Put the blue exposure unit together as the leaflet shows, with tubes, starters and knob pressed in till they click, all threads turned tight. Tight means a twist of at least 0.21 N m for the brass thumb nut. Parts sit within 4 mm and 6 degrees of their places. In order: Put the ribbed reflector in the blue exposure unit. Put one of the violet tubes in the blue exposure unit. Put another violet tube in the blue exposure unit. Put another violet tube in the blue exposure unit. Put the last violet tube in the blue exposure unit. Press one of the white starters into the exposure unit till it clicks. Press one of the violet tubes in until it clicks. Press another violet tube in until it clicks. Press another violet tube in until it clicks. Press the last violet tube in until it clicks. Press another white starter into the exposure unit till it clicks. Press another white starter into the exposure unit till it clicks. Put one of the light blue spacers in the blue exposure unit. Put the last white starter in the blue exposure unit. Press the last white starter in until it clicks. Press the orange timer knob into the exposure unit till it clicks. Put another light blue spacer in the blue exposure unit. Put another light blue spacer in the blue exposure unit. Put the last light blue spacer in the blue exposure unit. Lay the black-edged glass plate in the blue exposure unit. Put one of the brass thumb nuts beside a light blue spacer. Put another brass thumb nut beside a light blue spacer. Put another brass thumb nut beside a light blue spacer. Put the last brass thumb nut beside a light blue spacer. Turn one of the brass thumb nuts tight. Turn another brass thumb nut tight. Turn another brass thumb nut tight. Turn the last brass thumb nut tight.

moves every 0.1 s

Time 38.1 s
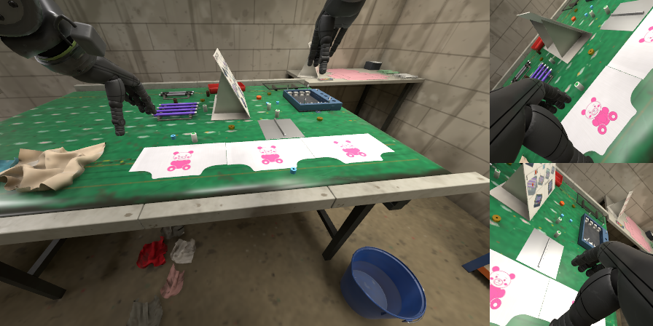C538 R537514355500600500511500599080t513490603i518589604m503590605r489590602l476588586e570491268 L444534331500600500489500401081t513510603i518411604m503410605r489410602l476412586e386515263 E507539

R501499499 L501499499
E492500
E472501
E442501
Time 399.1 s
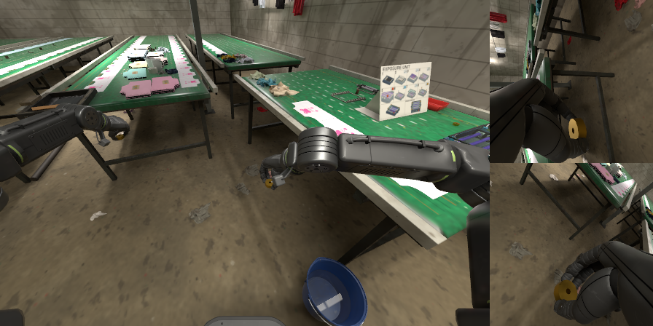C542 R517591332500600499449501586020t512523605i520555605m505556605r491536547l482535543e604548294 L372591393449581529450500413012t513479604i513445605m505462553r491464547l482465543e391548281 E500542

B444466556
Rt502515496i498492498m501493498 B447467553
B450470549
B454473546
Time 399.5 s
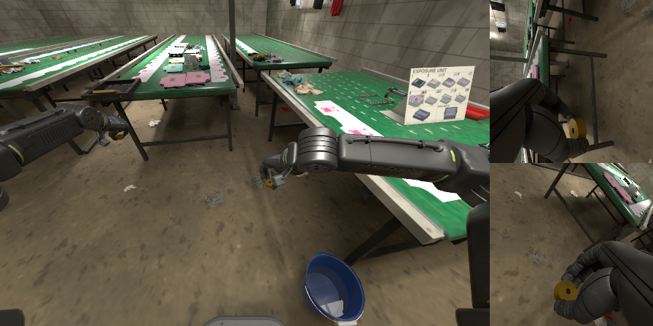C542 R517591333500600500449501586020t513523605i520556605m506556606r491536547l482535543e603548295 L372591393449581529450500413012t513479604i513445605m505462553r491464547l482465543e390548288 E500542

B458475542
B462477538
B466481533
B471484527
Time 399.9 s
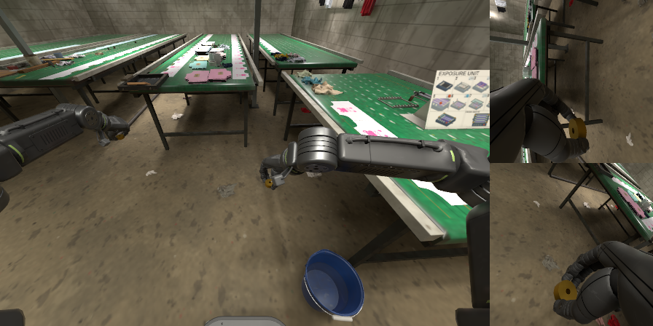C542 R517591333500600500449500586020t513523605i519556605m506556606r491536547l482535543e603548295 L372591393449581529450500413012t513479604i513445605m505462553r491464547l482465543e390548288 E500542

B477487522
B483490517
B488494512
B494497506
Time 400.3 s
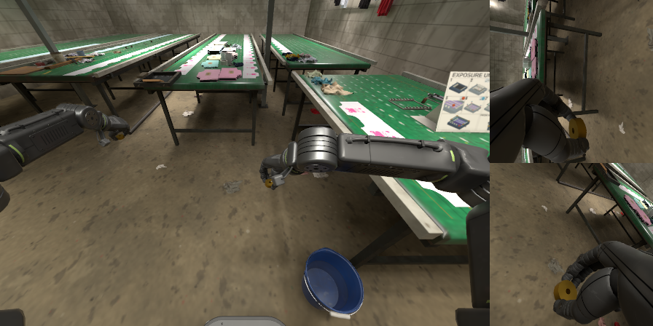C542 R517591333500600499449500586020t513523605i519556605m506556606r491536547l482535543e603548295 L372591393449581529450500413012t513479604i513445605m505462553r491464547l482465543e390548288 E500542

R500499499
hold
hold
hold
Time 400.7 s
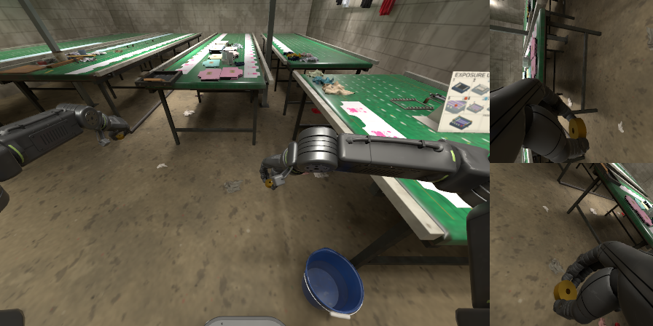C542 R517591332500600499449501586020t513523605i519556605m506556606r491536547l482535543e603548294 L372591393449581529450500413012t513479604i513445605m505462553r491464547l482465543e390548287 E500542

hold
B499497500
B497488500
B493475500
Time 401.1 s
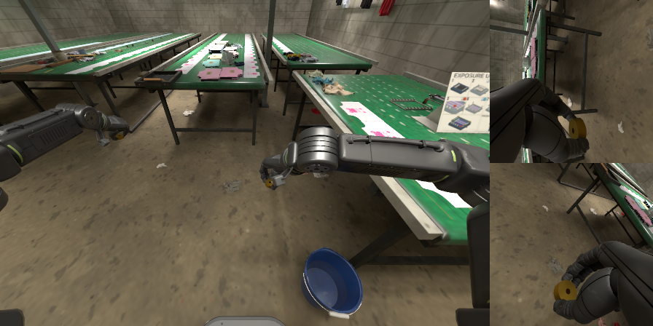C542 R517591332500600499449501586020t513523605i519556605m506556606r491536547l482535543e605548294 L372591393449581529450500413012t513479604i513445605m505462553r491464547l482465543e392547287 E500542

B490463500
B487453499
B485446499
B484442499
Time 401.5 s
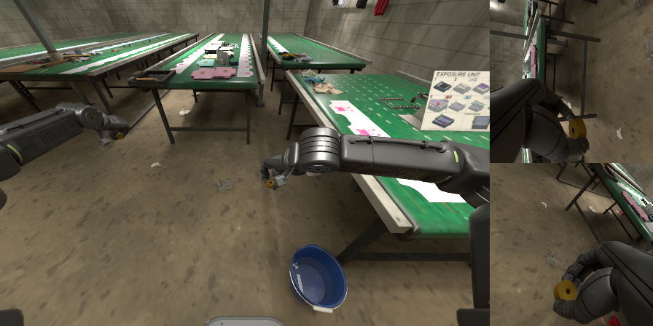C542 R518591332500600500449500586020t513523605i519556605m506556606r491536547l482535543e604548294 L372591393449581529450500413012t513479604i513445605m505462553r491464547l482465543e390547287 E500542

B483440499
B483441499
B485444500
Rt500515495 B487450500
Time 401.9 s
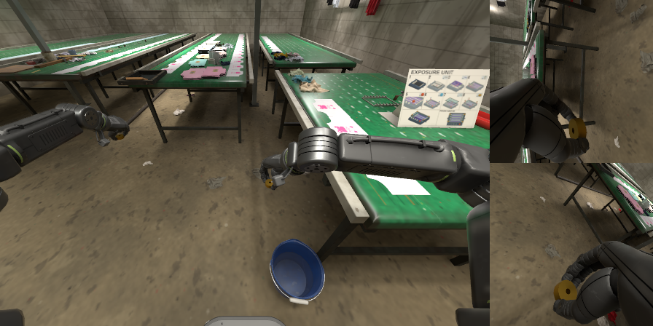C542 R517591332500600500449500586020t513523605i519556605m506556606r491536547l482535543e603548295 L372591393449581529450500413012t513479604i513445605m505462553r491464547l482465543e390548287 E500542

B488458499
B491468499
B494480500
B498492500
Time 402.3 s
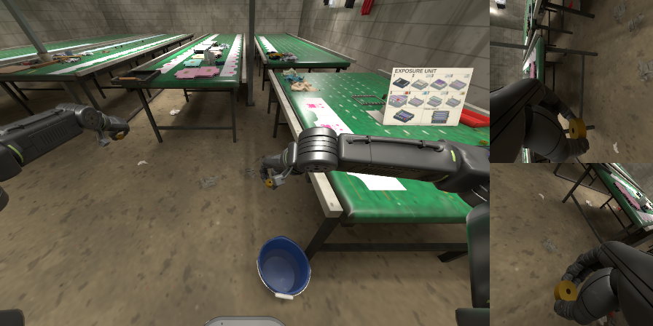C542 R517591332500600500449500586020t513523604i519556605m506556606r491536547l482535543e602548295 L371590393449581529450500413012t513479604i513445605m505462553r491464547l482465543e389548288 E500542

B500495500
B500489500
B500478500
B500469500
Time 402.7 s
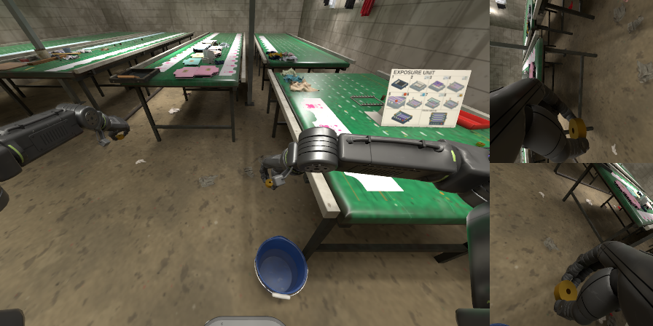C542 R518591332501600499449501586020t513523604i519556605m506556606r491536547l482535543e605548294 L373592393450581529450500413012t513479604i513445605m505462553r491464547l482465543e392547287 E500542

B500460500
B500453501
B500447501
B500443501
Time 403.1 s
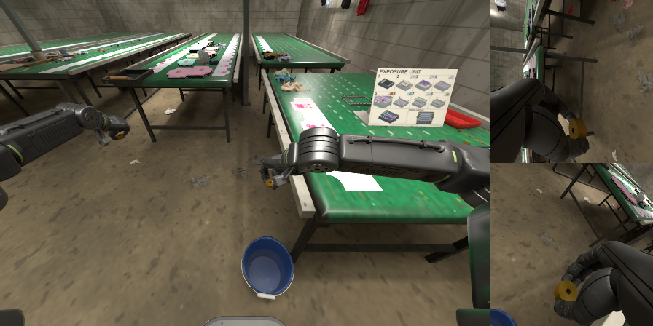C542 R517591332500600499449501586020t513523604i519556605m506556606r491536547l482535543e604548294 L372591393449581529450500413012t513479604i513445605m505462553r491464547l482465543e391547287 E500542

B500438500
B500434500
B500432500
B500431501
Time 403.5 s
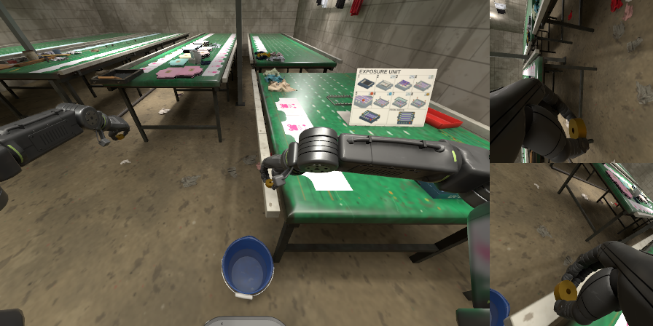C542 R517591332500600499449501586020t513523604i519556605m506556606r491536547l482535543e603548294 L372591393449581529450500413012t513479604i513445605m505462553r491464547l482465543e390547287 E500542

B500431501
Lt500484495i502514496 B500433501
B500436500
B500440500
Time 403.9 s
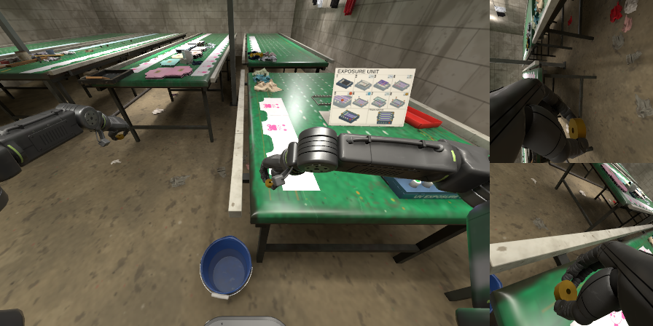C542 R517591332500600499449500586020t513523604i519556605m506556606r491536547l482535543e603548295 L372591393449581529450500413012t512478604i512445605m505462553r491464547l482465543e390548287 E500542

B500444500
B500450500
B500457500
B500465501
